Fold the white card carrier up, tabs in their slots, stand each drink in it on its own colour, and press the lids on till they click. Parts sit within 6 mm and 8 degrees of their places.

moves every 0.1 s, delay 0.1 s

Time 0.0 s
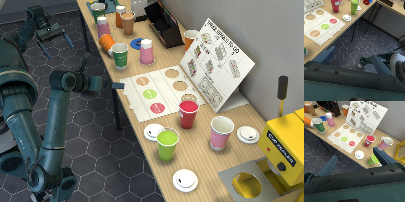C545 R463680450552562559585470456110e419701369 L396707533554563444429498429110e320727581

hold
Le494492507
Le485479518
L500500500e479469524
Le479466523
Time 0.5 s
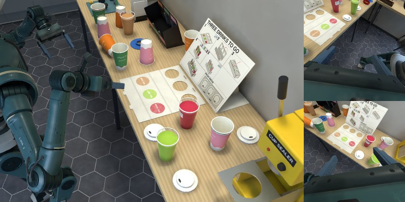C545 R463680450552562559585470456110e419701369 L396707533554564445429498429110e315720587

Le481465521
Le483466518
L500500499e485466515
Le487466512
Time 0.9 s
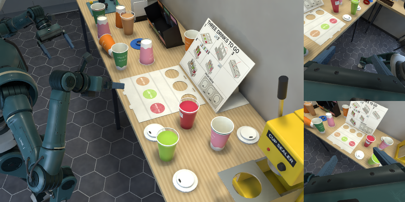C545 R463680450552562559585470456110e420701369 L396707533554564445430498429110e308706595

L499500500500501500500e489468510
L499500500e491470508
Le493474506
hold
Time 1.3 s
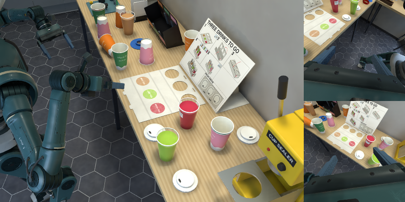C545 R463680450552562559585470456110e419701369 L396707533554564444429498429110e305696598

hold
hold
B501501498
B505503490
B511507477
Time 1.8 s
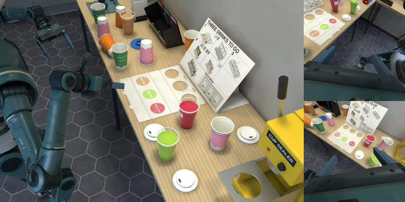C545 R463680450552562559585470456110e419701369 L396707533554563444429498430110e304693599

B517510464
B522514452
B527516442
B532519433
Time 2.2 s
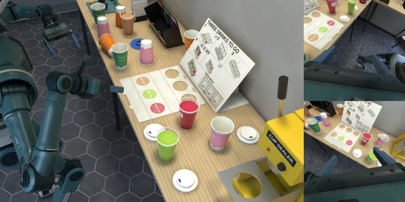C545 R463680444558562553579470447110e409701368 L406706534547563438421498438110e326693612

B535520427
B537521422
B538521420
B538522420
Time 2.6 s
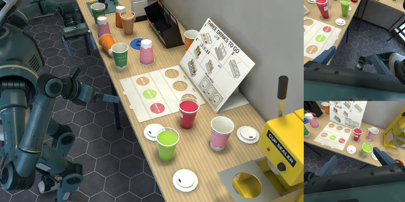C545 R462680433568562539566470431110e392701371 L425707533532563430410498456110e365693626

B538521422
B535520427
B532518433
B527516442
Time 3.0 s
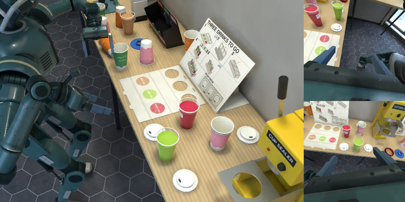C545 R459680422575562523549470418110e377701376 L445707528516563424403498477110e405693632

B522513452
B516510464
B511507477
B505504489
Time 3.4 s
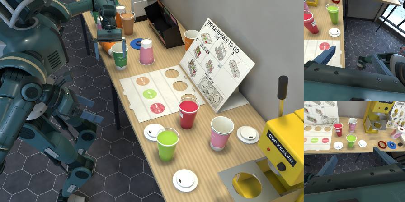C545 R455681416578562513538470412110e370701380 L455707523506563423401498490110e426693631

hold
hold
hold
hold
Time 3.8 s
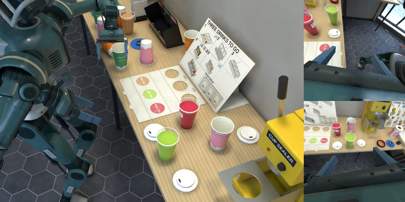C545 R455680415578562512537470412110e369701381 L456706522506563423400498491110e427693631

hold
hold
R504515506501497500493 L505505501502495502496
R509531513502495501483 L511510501503490505490
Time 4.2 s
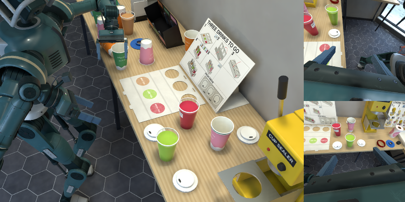C545 R455681416578562513538470412108e369702381 L456707522506564423400498490110e427693631

R513543520503493502500 L515514502504487507500
R513547524503491502489 L517516503505485508494
R511550528504490501500 L518517503506484509500
R510550530504491501489e488510507 L518517503506483509495
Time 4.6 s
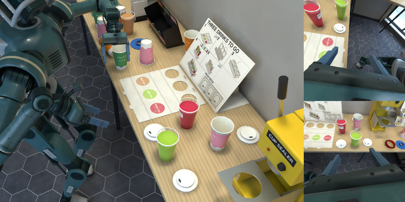C545 R460699425574563524548475416084e365709385 L463713523513569429405489471095e430694629

R507548532504491502500 L518516503506483508500
R505547536503490502489 L517517504506483508494
R503545538503490501500 L517517503505484509500
R501544540504491502489 L517517503505484509495
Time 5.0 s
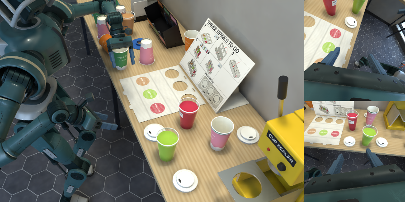C545 R463718439569563537560481422064e363710386 L470720525520577440417481448084e434695625

R498542542504491502500 L517517504506484509500
R496540543504491502489 L517517504506484508494
R493538545504490502500 L517517504506483508500
R492536546504490502490e512530516 L516517504506483508494
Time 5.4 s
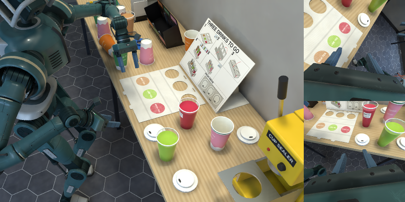C545 R462734454562562547568486428045e367712386 L476726526522583449431476431073e438696622

R491535547503491501500e509537523 L516517504506483509500
R489534548504491502489e507537526 L516517504506484509495
R487532548504490502500 L516517503506484509500
R487531548504490502489 L516516503505484508494
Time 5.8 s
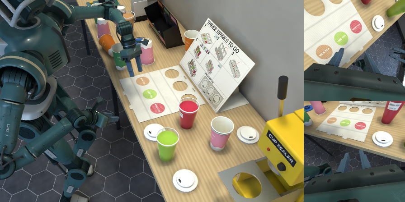C545 R457750476553560560579492439024e372729397 L483734528521591464456476414062e444698614

R486531550503491502500 L515517503505483508500
R485530549503491502492 L515516504506484508494
R484529548504491502500 L515516504506484509500
R485528546504491502494 L515516503506484509495
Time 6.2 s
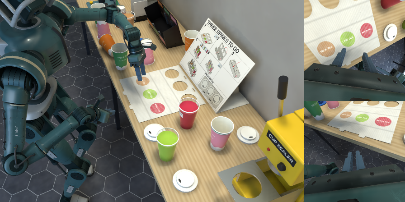C545 R451762497542558569587496450005e373740409 L490741530517596476480479404050e448699608

R487523540503492502500 L515516503506483508500
R490516530502494501500 L515516503506483508494
R495509515 L514516503505484508500
L514516503505484509495
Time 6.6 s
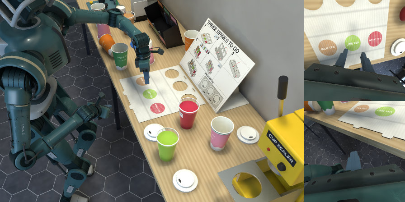C545 R446770512534556575591500459000e375745417 L496748531509599487506487401039e452700600

R500500500 L514516503506484509500
L514516503506484508497
L511513502505487506500
L508509502503491505500
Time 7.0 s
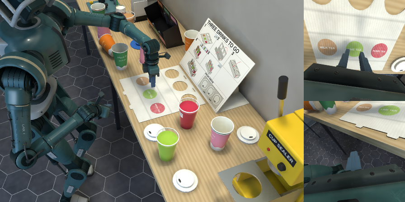C545 R446771512534556575591500459000e375745417 L501754532499600495527496404031e455701593

L505504501502495503500
hold
hold
hold
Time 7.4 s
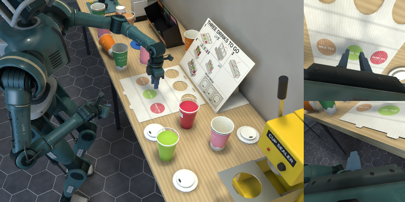C545 R446771512534556575591500459000e375745417 L503757533494600498536501407031e456701589

hold
L499519502499499500500
L498536504
L498539504500499500500
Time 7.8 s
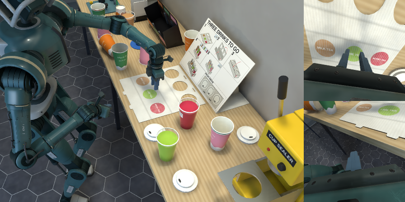C545 R446771512534556575591500459000e375745417 L503764534494600498537500407031e455704589

L499527500
L492515496
L483514493
L475514491
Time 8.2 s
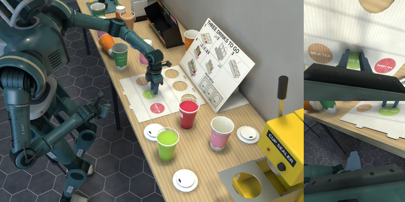C545 R446771512534556575591500459000e375745417 L502768533498600499537500407031e454706589

L470514490
L470514491
L471514491
L472515491
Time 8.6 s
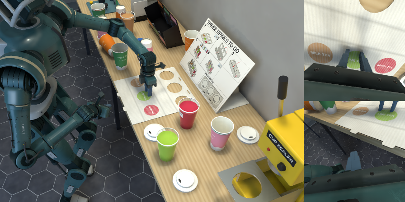C545 R446771512534556575591500459000e375745417 L493768530498600499537500407030e452708592

L474514492
L479515494
hold
hold
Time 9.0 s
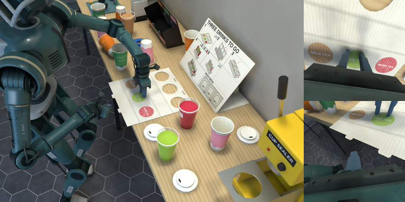C545 R446771512534556575591500459000e375745417 L488768528498600499537500407030e452709592

hold
hold
R511503504500499500500
R520504509 L492515499499499503500
R522501509
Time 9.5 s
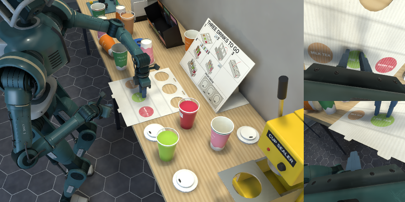C545 R450771514534556576592499460000e379746419 L488768528498600499537500407030e452709592

R516496506
R509485503
R505475502
R508470504501502500500
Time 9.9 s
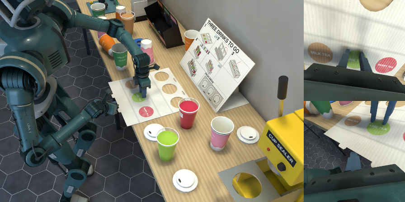C545 R454766516533557575592500460000e383747421 L488768528498600499537500407030e452709592

R514469507503504499500 L492516499
R521472510504506498500
R525479511504508497500
R528486513505509497500 L492516499
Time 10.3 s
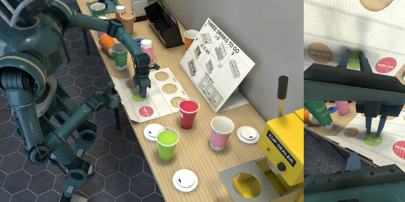C545 R460756518540554575588500453000e387749427 L488768528498600499537500407030e452709592

R529492513505509497500
R529497513504508497500
R527501513504508497500
R522506512504509497500
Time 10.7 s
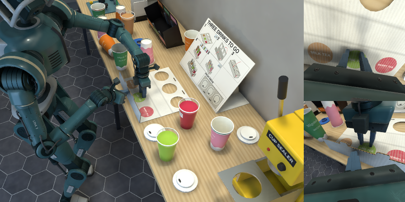C545 R471755523550549572582500443000e389752436 L488768528498600499537500407030e452709592

R517511512504509497500
R513517510503506498500
R510521509502503499500
R505522506 L492513499
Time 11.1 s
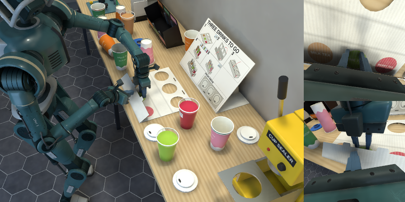C545 R476759526559544568576499435000e387753443 L488768528498600499537500407030e452709592

R501521504 L492511499
R499519502 L492503499
R499519499 L493496500
L501493500500500498500
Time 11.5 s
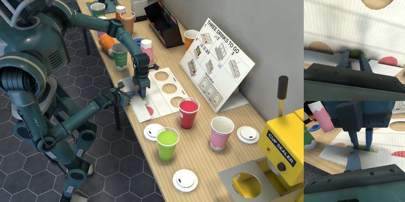C545 R477762527559541569576500435000e386753443 L486768527497600499537500407031e452709593

L511491502502500492500
L516493502505501487500
L519493503506502485500
L521492502506502484500
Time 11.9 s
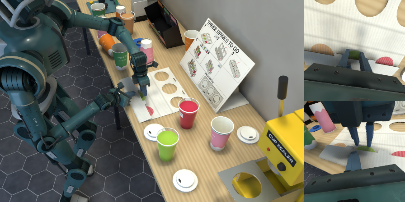C545 R477762527560540570576500435000e386753442 L491764528513599505536500407031e453706593

L523492504506502484500
L533494509505502487500
L543496514503501491500
L550499518
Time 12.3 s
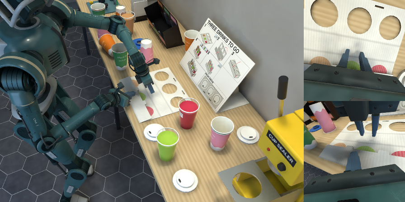C545 R477762527560540570576500435000e386753442 L502761531530595511533500406031e454704592

L550500519
L550500520
L550500519
L550501519
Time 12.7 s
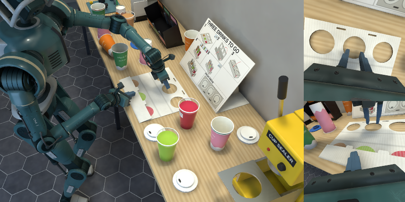C545 R477762527560540570576500435000e386753442 L524761540532594511533500406031e457700588

L548503518
L543510516
L534516512
L519520506
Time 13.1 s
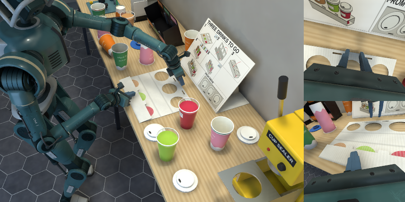C545 R477762527559540570576500435000e386753442 L542764547532594511533500406031e459699575

L507519502
L502514500
hold
hold
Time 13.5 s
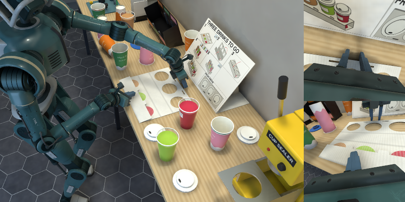C545 R477762527560540570576499435000e386753442 L543768548532594512533500406031e459700571

hold
hold
L494503498
L487501496498501500500
L488500497492503498500
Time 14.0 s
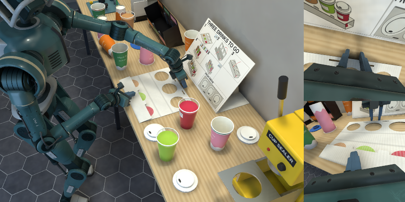C545 R477762527559540570576500435000e386753442 L541768547533594512533500406030e459700573

L494499499486506496500
L495499499482508496500
L495497499482507496500
L495496499485503497500
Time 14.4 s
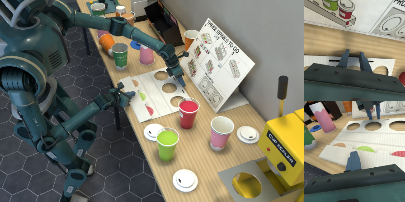C545 R477762527559540570576500435000e386753442 L540766547540591491526480406031e456703588

L495495499489499498500
L496493499491497498500
L495491499491497498500
L493485498494498499500
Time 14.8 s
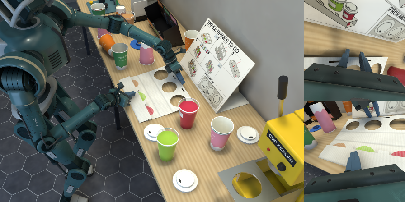C545 R477762527559540570576500435000e386753442 L540762548547585477526462411030e451706598

L490481497497499501500
L489480496
L489485496
L492492496
